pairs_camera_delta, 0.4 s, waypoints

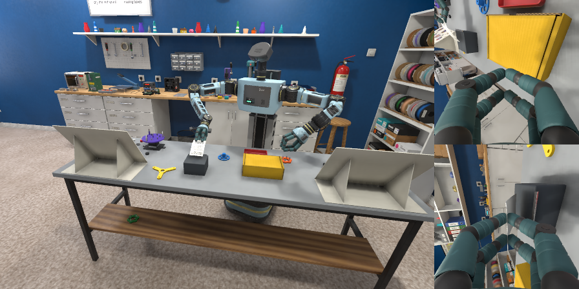R -105 -22 1229, -15 64 -76, 2 77 64, 0, tips 19 -5 130, 19 6 130, -19 7 130, -19 -4 131. L 351 16 1087, -72 62 32, 70 66 28, 0, tips 19 5 130, 19 -9 130, -19 -10 130, -19 3 130. Base. Camera 637, 2 -91 -42

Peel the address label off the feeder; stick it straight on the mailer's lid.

R: position x=+3 y=-38 z=-4 rotation rx=+4.6 ry=+0.4 rz=-0.7 thumb thumb_x=+0 thumb_y=+10 thumb_z=-5 index index_x=+0 index_y=-17 index_z=-9 middle middle_x=+0 middle_y=-16 middle_z=-9 ring ring_x=+0 ring_y=+18 ring_z=-10 | L: position x=+0 y=+0 z=+0 grip=+1 thumb thumb_x=+0 thumb_y=-2 thumb_z=-2 index index_x=+0 index_y=+4 index_z=-2 middle middle_x=+0 middle_y=+2 middle_z=-1 ring ring_x=+0 ring_y=-2 ring_z=-1 | base forward=+0 left=+0 turn_left=+0.0
